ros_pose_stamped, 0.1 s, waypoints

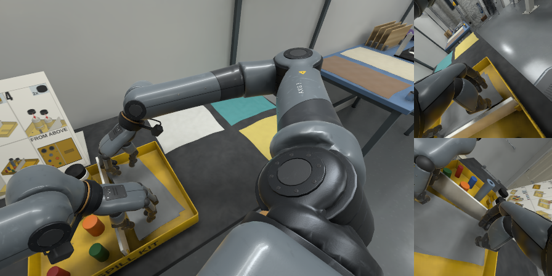R 517 -166 59, 2 1 -100, 30 96 1, 25, tips 16 26 123, 25 67 125, 6 68 125, -14 68 121. L 356 -104 54, -1 0 -100, 29 96 0, 25, tips 17 -26 123, 25 -67 125, 6 -68 125, -14 -67 121. Base. Head -49 45. Camera 104 -61 524, 47 -53 -70, -75 -66 0
right_pose: {position: {x: 0.5175, y: -0.1660, z: 0.0593}, orientation: {x: 0.150, y: 0.989, z: 0.004, w: 0.008}}
right_gripper: {position: 0.0248}
right_thumb: {thumb_x: 0.0165, thumb_y: 0.0263, thumb_z: 0.1235}
right_index: {index_x: 0.0254, index_y: 0.0674, index_z: 0.1250}
right_middle: {middle_x: 0.0056, middle_y: 0.0678, middle_z: 0.1247}
right_ring: {ring_x: -0.0144, ring_y: 0.0675, ring_z: 0.1213}
left_pose: {position: {x: 0.3557, y: -0.1035, z: 0.0543}, orientation: {x: -0.148, y: -0.989, z: 0.001, w: 0.003}}
left_gripper: {position: 0.0252}
left_thumb: {thumb_x: 0.0171, thumb_y: -0.0259, thumb_z: 0.1232}
left_index: {index_x: 0.0254, index_y: -0.0674, index_z: 0.1250}
left_middle: {middle_x: 0.0056, middle_y: -0.0679, middle_z: 0.1246}
left_ring: {ring_x: -0.0144, ring_y: -0.0674, ring_z: 0.1213}
base: {forward: 0.0000, left: 0.0000, turn_left: 0.000}
head: {pan: -0.851, tilt: 0.781}

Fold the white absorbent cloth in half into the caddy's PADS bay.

right_pose: {position: {x: 0.5173, y: -0.1666, z: 0.0730}, orientation: {x: 0.150, y: 0.989, z: -0.001, w: 0.010}}
right_gripper: {position: 0.0247}
right_thumb: {thumb_x: 0.0168, thumb_y: 0.0259, thumb_z: 0.1242}
right_index: {index_x: 0.0258, index_y: 0.0683, index_z: 0.1244}
right_middle: {middle_x: 0.0056, middle_y: 0.0685, middle_z: 0.1248}
right_ring: {ring_x: -0.0147, ring_y: 0.0676, ring_z: 0.1212}
left_pose: {position: {x: 0.3544, y: -0.1055, z: 0.0683}, orientation: {x: -0.149, y: -0.989, z: -0.002, w: 0.002}}
left_gripper: {position: 0.0267}
left_thumb: {thumb_x: 0.0172, thumb_y: -0.0258, thumb_z: 0.1232}
left_index: {index_x: 0.0253, index_y: -0.0676, index_z: 0.1250}
left_middle: {middle_x: 0.0056, middle_y: -0.0680, middle_z: 0.1246}
left_ring: {ring_x: -0.0146, ring_y: -0.0675, ring_z: 0.1213}
base: {forward: 0.0001, left: 0.0000, turn_left: 0.001}
head: {pan: -0.833, tilt: 0.781}
